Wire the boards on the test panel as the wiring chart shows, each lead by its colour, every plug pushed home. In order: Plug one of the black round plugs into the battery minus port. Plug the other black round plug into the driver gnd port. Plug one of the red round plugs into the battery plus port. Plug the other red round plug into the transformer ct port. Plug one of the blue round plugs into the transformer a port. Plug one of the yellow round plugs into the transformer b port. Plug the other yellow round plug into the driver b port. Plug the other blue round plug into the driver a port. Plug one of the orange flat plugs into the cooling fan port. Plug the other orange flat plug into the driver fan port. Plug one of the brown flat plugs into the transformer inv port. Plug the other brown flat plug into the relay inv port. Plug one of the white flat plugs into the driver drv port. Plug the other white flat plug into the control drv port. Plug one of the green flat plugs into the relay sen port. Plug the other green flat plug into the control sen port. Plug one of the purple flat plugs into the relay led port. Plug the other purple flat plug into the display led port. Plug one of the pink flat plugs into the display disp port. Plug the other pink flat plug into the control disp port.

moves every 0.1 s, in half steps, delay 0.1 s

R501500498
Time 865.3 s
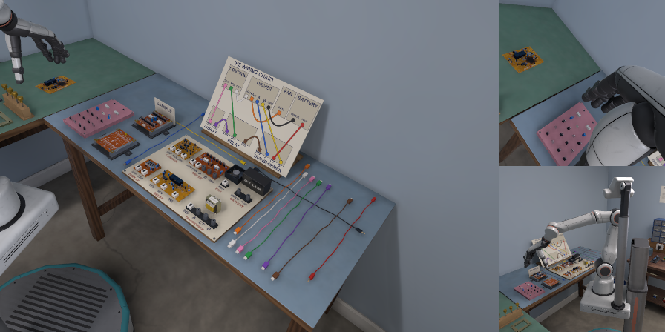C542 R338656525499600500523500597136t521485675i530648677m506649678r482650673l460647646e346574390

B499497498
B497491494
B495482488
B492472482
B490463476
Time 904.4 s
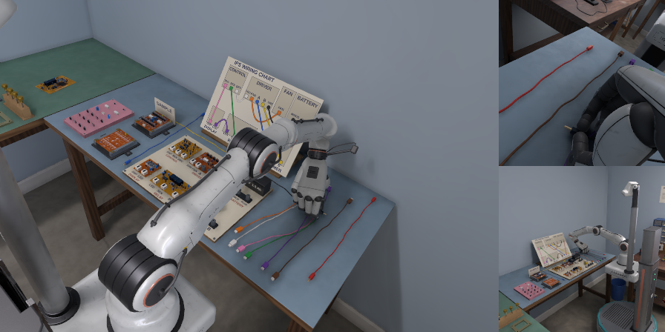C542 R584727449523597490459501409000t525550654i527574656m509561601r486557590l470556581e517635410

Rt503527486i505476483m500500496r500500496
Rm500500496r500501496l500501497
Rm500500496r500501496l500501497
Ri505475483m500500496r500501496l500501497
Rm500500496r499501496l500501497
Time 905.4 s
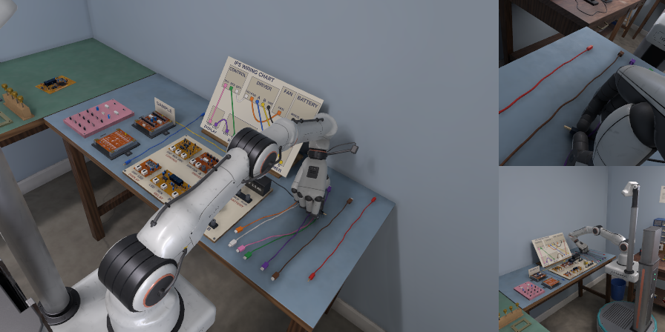C542 R584727449523597490459501409000t525551654i527574657m509564589r486560580l469559572e517635410

hold
R499494496
R497488497
R497482497
R496476498t503525487i505477484r499502499
R494472499500498500500t502520490i504481487m500501498r499502497l500501498
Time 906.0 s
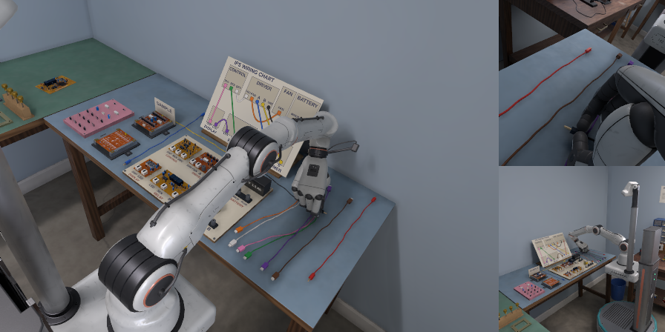C542 R584724448523597490459501409000t525551655i526574657m509564589r486560580l469559572e517634409

R493470501t501516492i503484490m500501497
R490466503t501514493i502486491m500500499
R485466504r500501500l501500501
R488478502
Rt503515493m500500502r500500501l501499501
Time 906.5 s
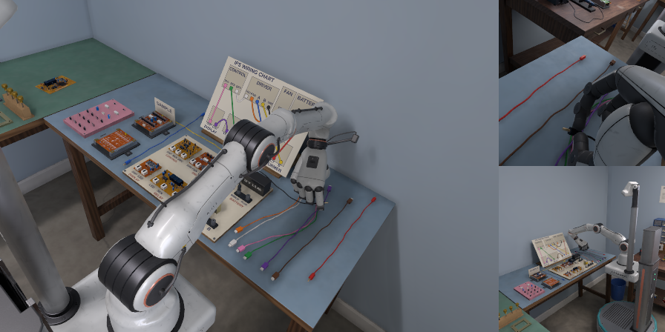C542 R581716450523597491460501409000t523551655i534572657m509564587r485562578l468560571e515628409

hold
hold
Rt505515492
hold
hold
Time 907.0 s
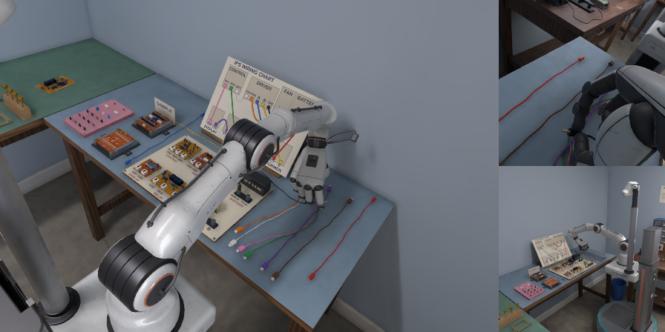C542 R581716449523597490459500409000t523551656i534572656m509564589r486561579l468560572e515629409

Rt506516492
hold
hold
hold
R502500499500502500500t507516491i496487492l501500501
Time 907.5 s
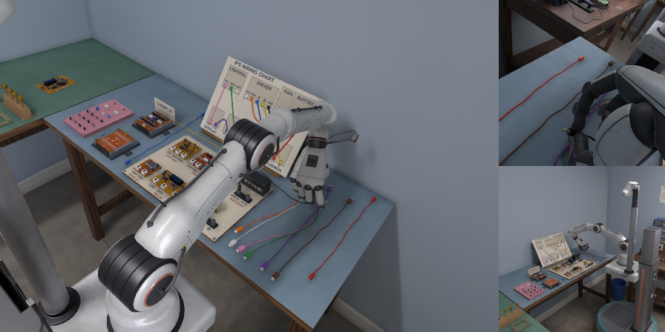C542 R581716449523597490459500409000t524551656i534572656m509564589r486561579l468560572e515629409

R517506502500510500500
R534512503500516500500i498487492
R534514503500514500500t505518491i503488493
R526510500500510500500t504520489i503486491
R520506499502510499500t504523487i503481488e519598505
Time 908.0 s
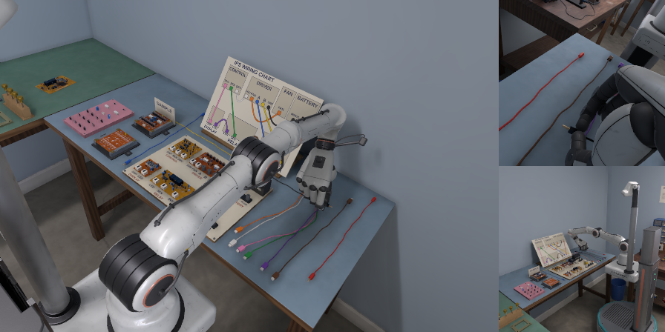C542 R587718450521597487451500413000t528551656i530574658m509564589r486561579l469560572e519642410

R513508500502508499500t503525485i501478484e511584501
Rt504528483i504476483
Rt505530482
hold
hold
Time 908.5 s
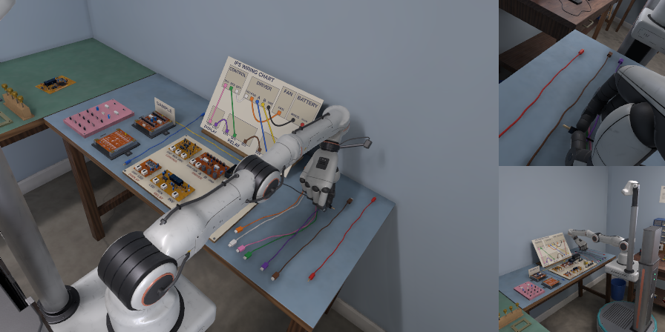C542 R589720451521597487447500415000t527551656i527574658m509564589r486561579l469560572e522657411

hold
Rt503520489i504483490
Rt501505498i501496498
Rt500499500i500501500l500500501
Rt500498500i500502500l500500501
Ri500502500l501500500
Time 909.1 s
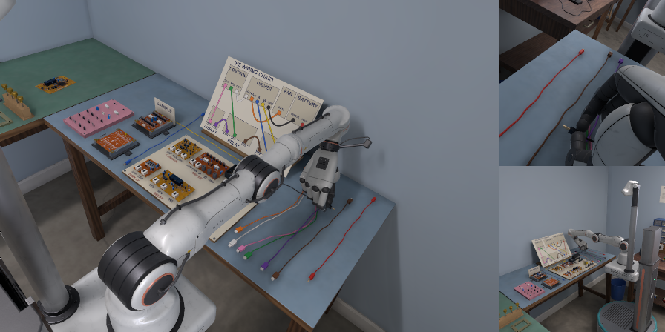C542 R589720451521597487447500415000t527550656i527575658m509564589r486561579l468560572e522657411

Rt500497500i499502500l501500500
Rt500494499i499509499m500500503r500499502l500499502
Rt499493499i499511499m500496506r501495505l502496504
Rt498497499m500498511r500499507l501498504
Rt498501500r500499505l501498507
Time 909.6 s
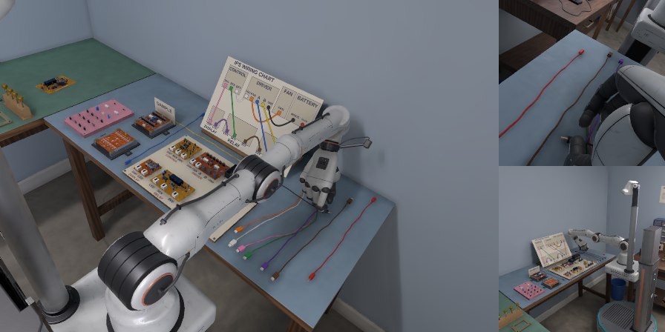C542 R589720451521597487447500415009t526543655i525586657m509561595r486558584l469557576e522657411

Rt498503500m500500509r500499509
Rm500499505l500500504
Rm499500503r500498504l501500502
Rm499501502r500500502l501500502
Rl501500502
Rl500500502
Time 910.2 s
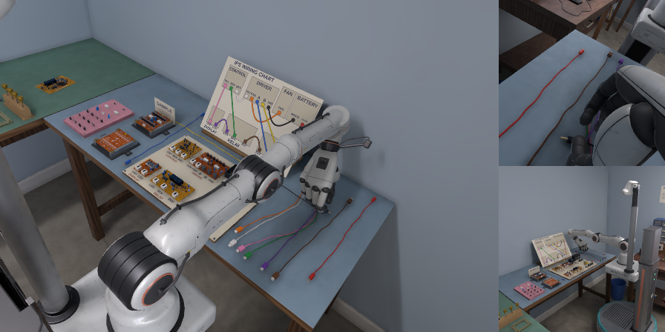C542 R589720451521597487447500415007t524546655i525587657m508562605r486557593l470556583e522657411

R499498496500498500500
R502500496499490498500e494450499
R502502499500484497500
R501504502502482496500
R504504502500478497500
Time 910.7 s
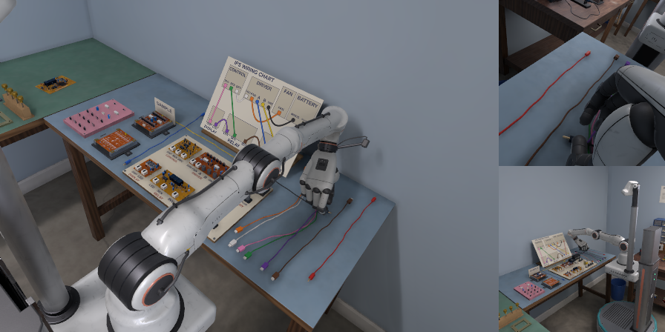C542 R590721451524596489455501410007t524546655i525588657m508562605r486557593l469556584e520645411

R507504505499472496500
R506500508501470494500
R505496509501472494500
R505490516499478496500
R505488522499486498500
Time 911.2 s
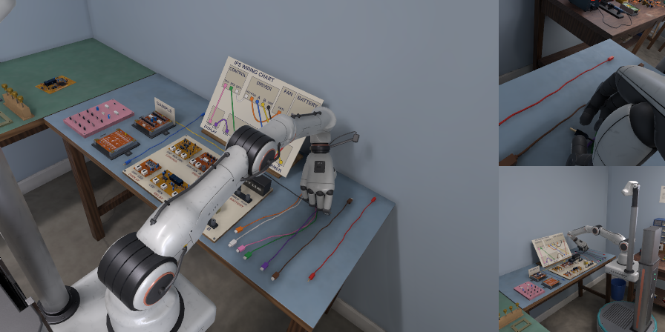C542 R592722453530595494477501403007t524546655i525588657m508562605r486557593l469556584e516634411

R504490515500492500500
hold
hold
hold
R490508485501500504500
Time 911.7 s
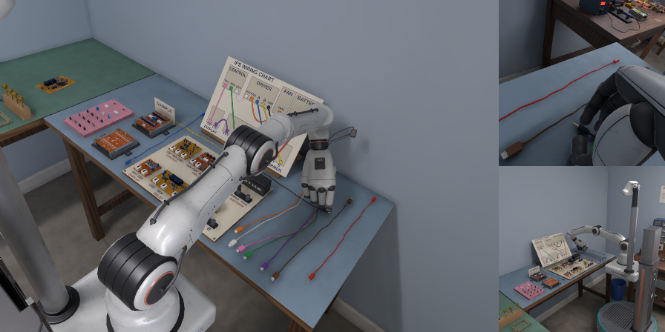C542 R593720456530595495482501402007t524546655i525588657m508562605r486557593l469556584e515635412

R482520471501500507500
R486526473502500506500
R493524485
R498520494
R497518497
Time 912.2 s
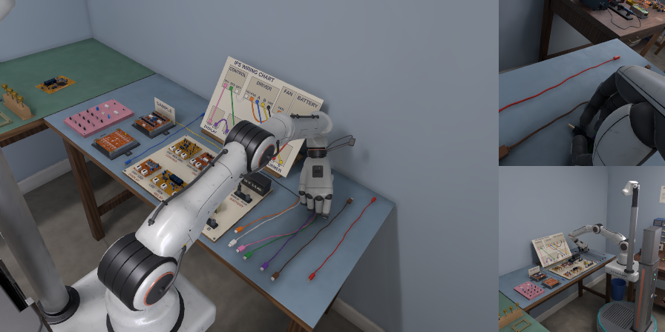C542 R590726452526596496482501402007t524546655i525588657m508562605r486557593l469556584e515630410

R499510498
hold
R499504498500500503500
Ri499499500
hold
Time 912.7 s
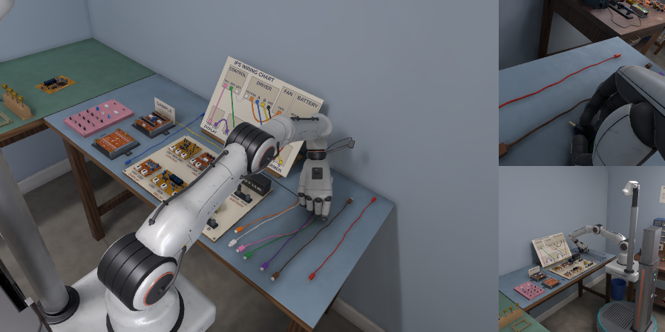C542 R590728452526597496482501402007t524546654i525587657m508562605r486557593l469556584e516632410

R497502497t500502500i500497500
Rt500504500i501495500
hold
Rt499503500i500495500
R499500498t500502500i500495500
Rt500502500
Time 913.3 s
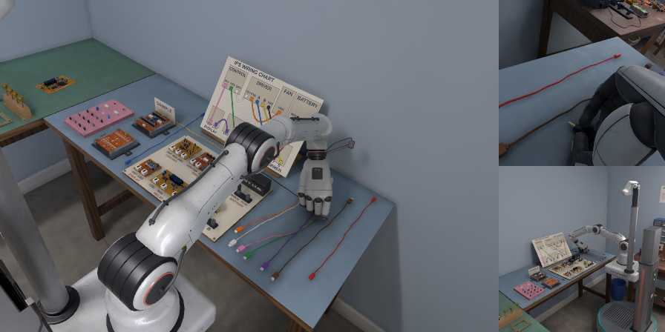C542 R590728452526597496482501402000t524550654i526582656m508562605r486557593l469556584e516632410

Rt500503500i501495500
Rt500502499i500497498
R499502498i500497498m500500498r500500498l501500499
Rt500503499i500496498m500500497l501500498
Rr500501497
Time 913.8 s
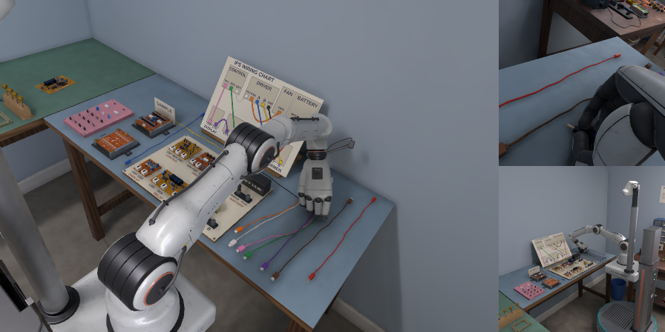C542 R590728452525597496482501402000t525552654i526579656m509562605r486557593l470556584e516632410

Rm500500498l500500498
hold
hold
R499488498
R497476497500498500500
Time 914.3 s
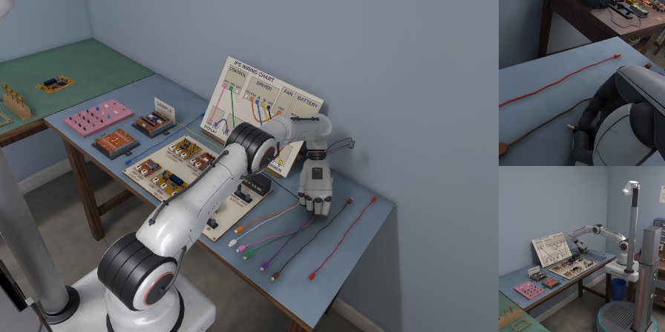C542 R590728452525597496482501402000t525552654i526578656m509562601r486558590l470556581e516632410

R494462499494488499500t500504499
R487456500489476499500i501497499m500500499r499500499
R480454504487470500500t501505498i501496498m500500498r499500498l500500498
R477458503486468501500t501505498i501495498
R474460506484466500500t501506497i501494497m500500498r500501498
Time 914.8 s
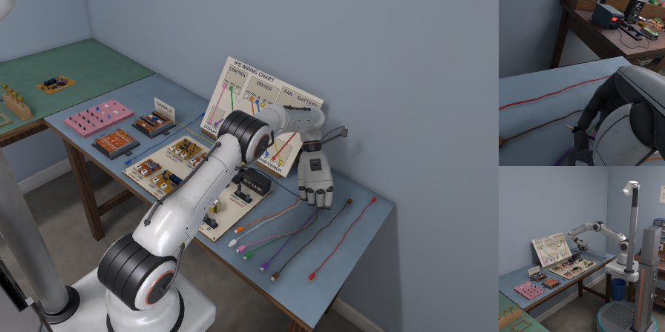C542 R587718452526596494501494400000t525553654i527578656m509562600r486558589l469556580e511624409

R471464506484468500500i501493497
R469464507483468501500t501507497l501501499
R468468505483468501500t501508496i501492496
R468472505483468501500t501509496
R467474507481468502500m500500499r500500499
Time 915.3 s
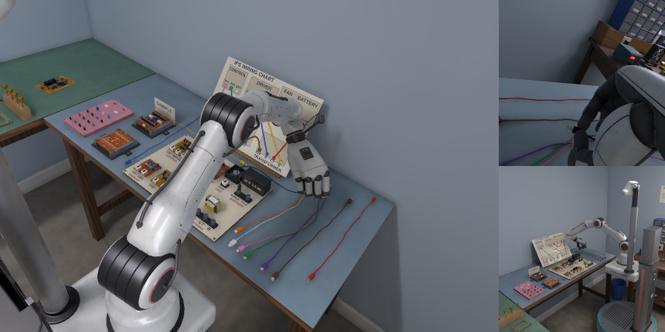C542 R579708454528595488532479407000t525553654i526577657m509562598r486559587l470557579e501612408

R465476508481468502500t501510495i502491495
R462480508481470502500
R462484508481470502500
R464486509481470502500t501512495i502489494m500500499r500500499l500500499
R465488508481470502500
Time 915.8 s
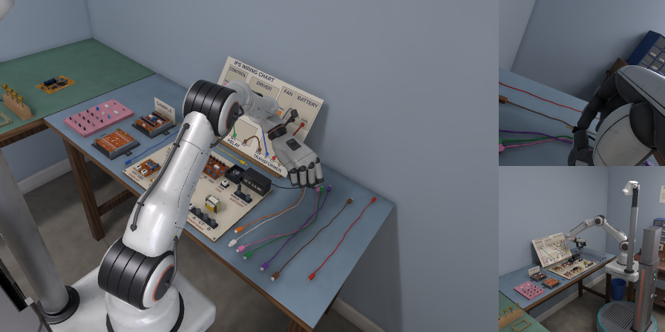C542 R568703456531593479560464428000t525553654i527577657m509562597r486559587l470557578e491604407

R464490509481470502500
R462492508481470502500t502513494i502487493m500500499r500500499l501500499
R462492508480472501500
R462494508480470501500t502514493i502486492m500500499r500501499
R462496508480470501500
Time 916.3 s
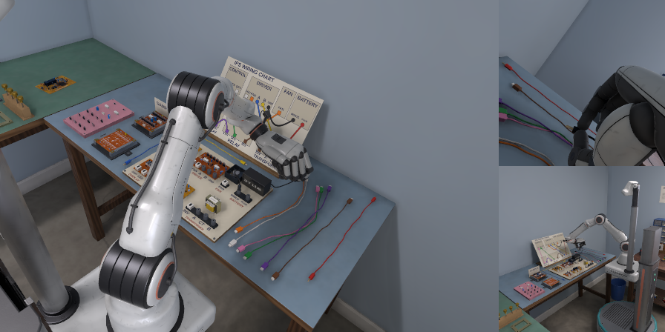C542 R560701458536589472576455453000t525554655i526577657m509562596r486558585l470557577e484600406

R462496508480470501500t502515492i503485491m500500499r500501499l500501499
R464498509480470501500
R462496508480472501500t502516491i503484490m500501498r499500499
R462496508480472501500
R462496508480472501500t502517490i502483489r500500499
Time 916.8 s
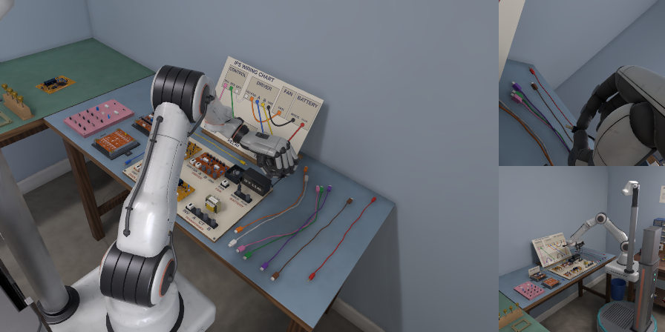C542 R550700461544583466585450486000t525554655i530576657m509563594r486559584l469558576e477597404

R462496508479470499500
R462498508480470498500t503519490i499483489m500500499r500501499l501500499
R461498509480470498500
R461496509479472499500t504520489i503482488r500501498
R462496508479472496500
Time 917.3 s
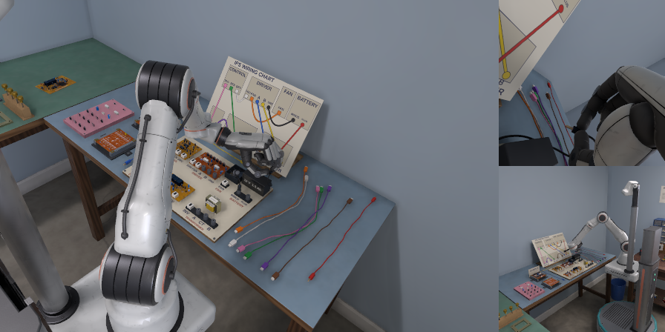C542 R540699464555576464584449521000t524554655i527577657m509563593r486560583l470558575e470593402

R462496508479472496500t505521488i503481487m500500499l500500499
R461496506479472496500
R461496506479470496500t505522487i504480486m500500498r499500499l500501499
R462498508479470496500i504479486r499501498
R461496509479472496500t505523487
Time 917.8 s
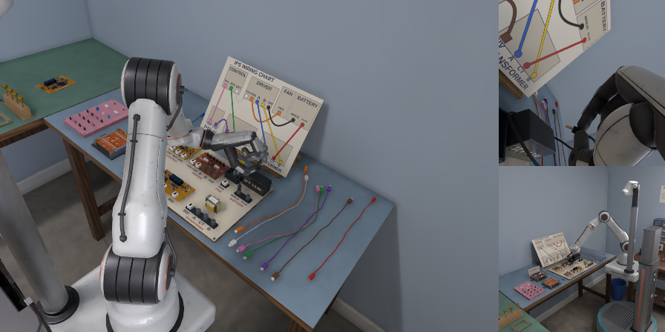C542 R529698467569565467570455555000t524553655i526577657m509563591r485560581l469559574e464590398

R459496507479472494500t505524486i505479485l501500499
R459498507479472494500i505478485
R461498509479472494500
R461496509479472494500t505525485i505477484m500501499
R459496507479472494500
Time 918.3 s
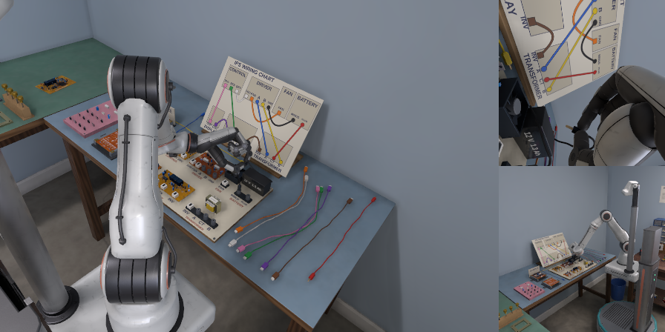C542 R519697470579555474551463578000t524554655i526577657m509563591r485561580l469559573e460588396

R458496508480470491500t506526484i506476483l500500499
R458496508480472491500
R457498507480472491500
R459498507481472490500
R458498508481472490500
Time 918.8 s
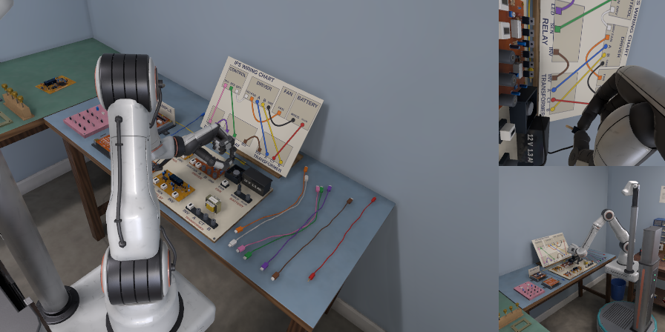C542 R507696474590542489522479595000t524553655i526577657m509564590r485561580l469559572e455586392

R456498510481472490500
R455500511483472488500
R455506508481472487500
R459514507479474486500
R467520507479478486500
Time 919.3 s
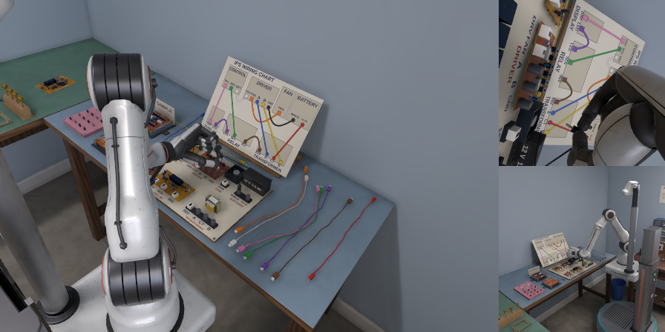C542 R498698477595530505495497600000t525553656i526576657m509564590r485561580l469559572e453585390

R477512506486486493500
R483500504496494498500t502527482i505477483m500500499r500500499
hold
hold
R510484502503500503500
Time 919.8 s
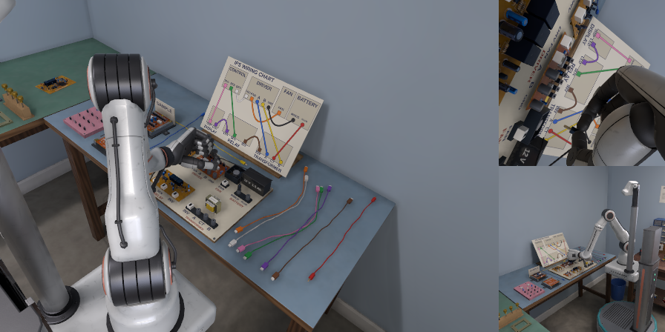C542 R497700478596527509489504599000t526552656i527575657m509564589r485561580l469559572e452586391

R535476502502500506500
R556472499499500508500
R570474494499500508500
R576472492500502510500
R575470494500502510500
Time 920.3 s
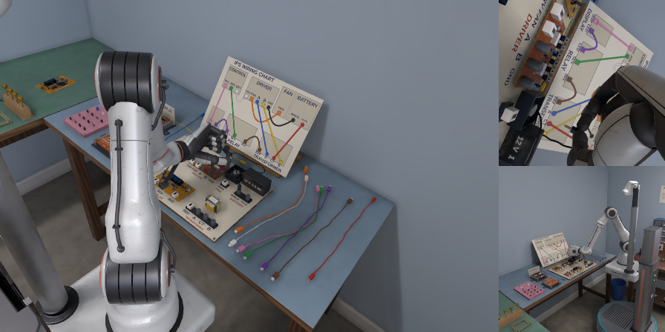C542 R512694478594533510489503599000t526553655i527575657m509564589r485561580l469559572e461580383

R571464496501500507500
R570460494501500507500
R567456494499500508500
R563452495499500508500
R556444496499500508500
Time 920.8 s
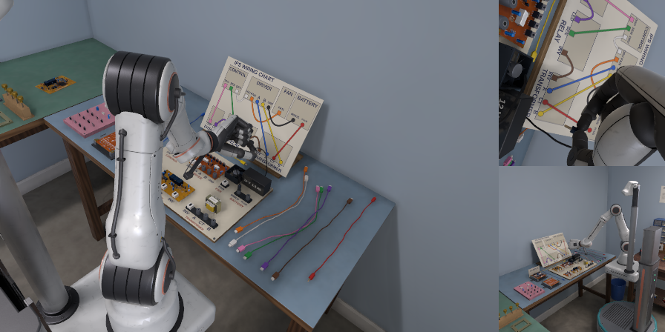C542 R528685477592539509489503599000t526553655i527575657m509564589r485561580l469559572e467576373

R545436495499500508500
R529426492502500509500
R511426488502500509500
R496426488501502507500
R486428489498502507500
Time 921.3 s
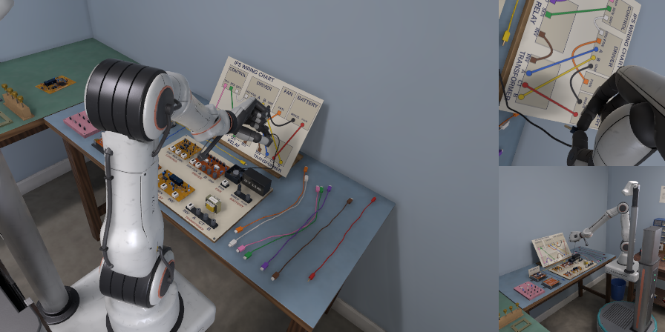C542 R536666475588547509488502599000t526553655i527575657m509564589r485561580l469559572e466572354

R480436488498502507500
R481444490499500506500
R489466493t503526484i505477482
R497488497
hold
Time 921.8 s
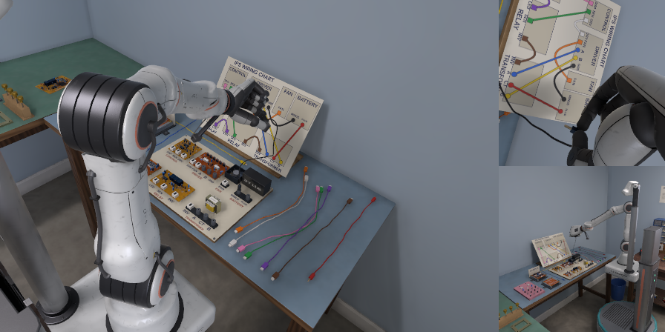C542 R532655473586550509488503599000t526553655i527575657m509564589r485561580l469559572e464571345

hold
R500498497
hold
hold
hold
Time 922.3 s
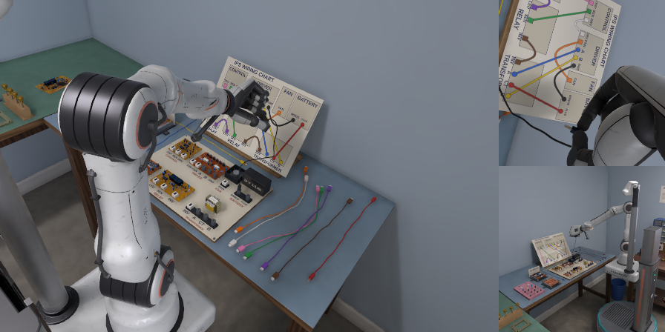C542 R532655473586550509488503599000t526553655i526575657m509564589r485561580l469559572e464571345

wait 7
R467514507500500497500
R433530516501500492500
R412540522501500489500
R411546524501500489500
R413554520500500487500
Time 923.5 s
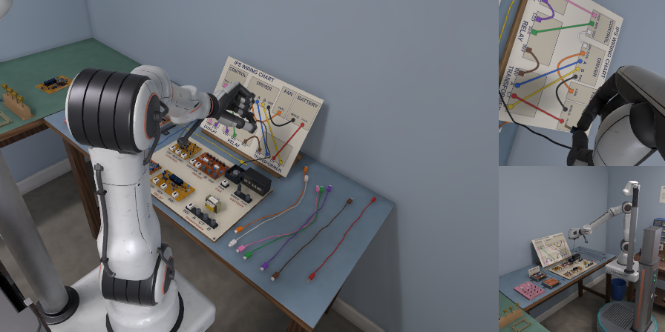C542 R520660476588546509488503599000t526553655i526575657m509564589r485561580l469559572e464571350

R420564516501500486500
R432576509503500487500
R443588500501500489500
R458592493500498487500
R467596491500498487500
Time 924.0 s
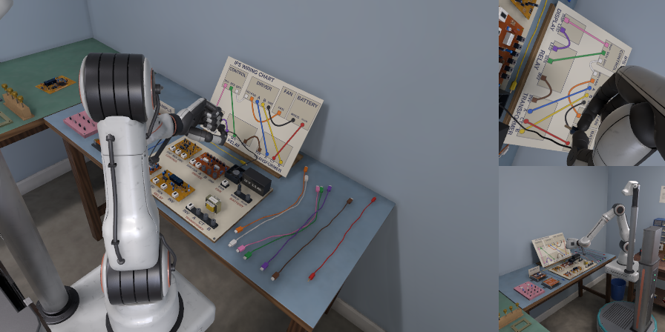C542 R500678480593535509490503599000t526553655i526575657m509564589r485561580l469559572e459576371

R477588491500500490500
R485572491499500493500
R493540495
R499512498
hold
